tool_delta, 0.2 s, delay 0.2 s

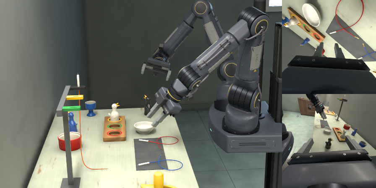R 52 556 2116, -17 19 -97, -96 -26 12, 110. L 28 615 1667, -61 77 17, 37 47 -80, 37. Camera 715, -1 29 96, 100 3 0

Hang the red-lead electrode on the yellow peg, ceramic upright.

R500500500500500500500 L500497517496508534500
